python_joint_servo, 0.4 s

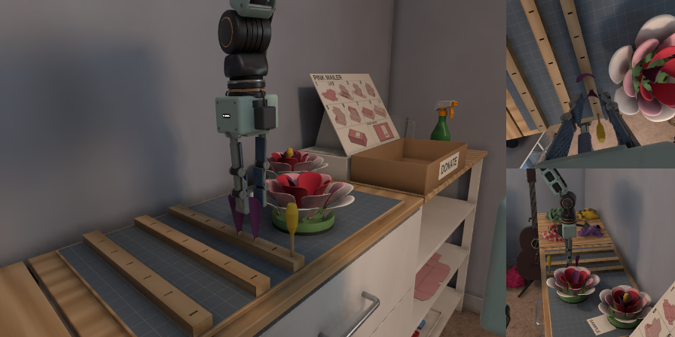R joints -6 35 -12 112 12 34 -14, 479 -26 910, -1 0 -100, 0 -100 0, 33. Torso joints 415. Base. Camera 75 369 1108, 69 -68 -25, -71 -70 -3
arm.servo_j([-0.111, 0.618, -0.204, 1.962, 0.211, 0.588, -0.236])
arm.gripper.move(0.033)
torso.move(0.415)
base.move(0.000, 0.000, 0.000)

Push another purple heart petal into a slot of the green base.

arm.servo_j([-0.137, 0.559, -0.238, 1.958, 0.205, 0.654, -0.171])
arm.gripper.move(0.032)
